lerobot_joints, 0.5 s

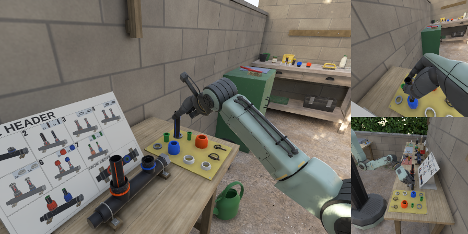R joints 5 12 107 -22 -67 83, 722 -105 185, 69 21 -69, 29 -96 0, 9, tips 19 38 148, 21 76 150, 8 54 77, -13 51 69. Torso joints 730. Base. Camera 287 359 475, 63 -65 -43, -71 -70 2
{"j1.pos": 5.1, "j2.pos": 11.7, "j3.pos": 107.2, "j4.pos": -21.9, "j5.pos": -66.6, "j6.pos": 82.9, "grip.pos": 7, "thumb_x.pos": 19.3, "thumb_y.pos": 37.5, "thumb_z.pos": 148.4, "index_x.pos": 20.6, "index_y.pos": 76.4, "index_z.pos": 149.8, "middle_x.pos": 8.4, "middle_y.pos": 53.9, "middle_z.pos": 76.9, "ring_x.pos": -13.4, "ring_y.pos": 51.1, "ring_z.pos": 68.6, "t1.pos": 730.3, "forward.pos": 0.0, "left.pos": 0.0, "turn_left.pos": 0.0}

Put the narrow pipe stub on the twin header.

{"j1.pos": -3.8, "j2.pos": 10.7, "j3.pos": 115.2, "j4.pos": -19.1, "j5.pos": -72.6, "j6.pos": 78.7, "grip.pos": 0, "thumb_x.pos": 20.8, "thumb_y.pos": 51.9, "thumb_z.pos": 144.3, "index_x.pos": 22.7, "index_y.pos": 62.2, "index_z.pos": 145.7, "middle_x.pos": 8.3, "middle_y.pos": 53.7, "middle_z.pos": 76.1, "ring_x.pos": -13.4, "ring_y.pos": 52.1, "ring_z.pos": 67.6, "t1.pos": 730.3, "forward.pos": 0.0, "left.pos": 0.0, "turn_left.pos": 0.0}
